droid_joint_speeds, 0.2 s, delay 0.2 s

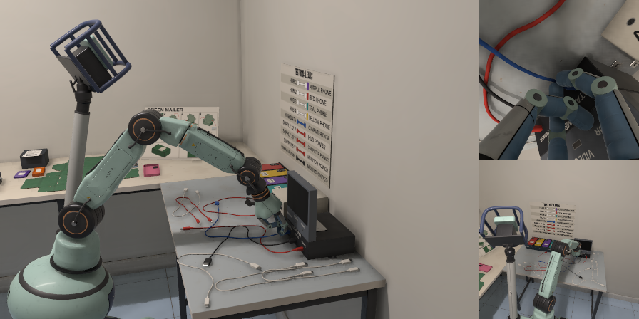R joints 15 21 88 17 35 -27, 613 -133 29, 42 1 -91, 91 0 42, 13, tips 0 29 102, 8 0 143, -7 0 143. Torso joints 74. Base. Camera 171 -1407 710, 22 93 -30, 97 -24 -2

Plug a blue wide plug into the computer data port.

[0.00, 0.00, 0.00, 0.00, 0.00, 0.00, 0.79, 0.000, 0.000, 0.000, 0.015, 0.034, 0.002, -0.025, 0.031, 0.001, 0.000, 0.000, 0.000, 0.00]
